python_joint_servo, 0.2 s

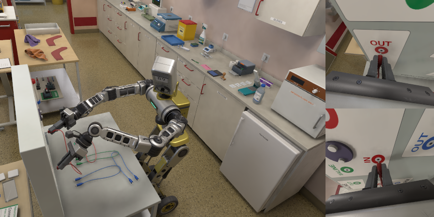R joints 89 0 -69 51 -143 28 114, 721 104 355, 84 52 -12, 2 -26 -97, 12. L joints 104 37 -82 61 -122 68 23, 707 330 344, 78 21 -59, 6 -96 -26, 12. Torso joints 356. Base. Camera 683 1064 1168, -42 -69 -59, -89 44 11
right.servo_j([1.548, -0.002, -1.204, 0.894, -2.500, 0.495, 1.995])
right.gripper.move(0.012)
left.servo_j([1.810, 0.647, -1.431, 1.072, -2.134, 1.182, 0.393])
left.gripper.move(0.012)
torso.move(0.356)
base.move(0.000, 0.000, 0.000)

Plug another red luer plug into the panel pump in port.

right.servo_j([1.562, -0.020, -1.212, 0.840, -2.450, 0.467, 1.952])
right.gripper.move(0.000)
left.servo_j([1.810, 0.622, -1.429, 1.027, -2.132, 1.168, 0.374])
left.gripper.move(0.000)
